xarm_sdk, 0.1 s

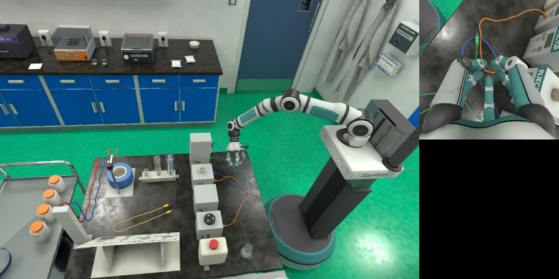R 611 -126 101, -3 69 -72, 96 -18 -21, 25, tips 0 -21 147, 19 -7 147, 12 17 147, -12 16 147, -19 -6 147. Base. Camera 967 848 1330, -12 -70 -71, -99 10 8
arm.set_servo_cartesian([611.0, -126.3, 100.7, -163.7, -41.2, 68.5])
arm.set_gripper_position(133)
arm.move_thumb(0.0, -20.6, 146.8)
arm.move_index(19.3, -6.5, 146.8)
arm.move_middle(12.1, 16.7, 146.8)
arm.move_ring(-11.7, 16.2, 146.8)
arm.move_little(-19.3, -6.2, 146.7)
base.move(0.0, 0.0, 0.0)

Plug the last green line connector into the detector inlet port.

arm.set_servo_cartesian([599.3, -106.5, 76.4, -164.7, -39.9, 83.2])
arm.move_thumb(0.0, -20.0, 146.9)
arm.move_index(19.5, -6.7, 146.9)
arm.move_middle(11.6, 15.9, 146.4)
arm.move_ring(-11.8, 15.6, 147.0)
arm.move_little(-19.4, -6.2, 146.7)
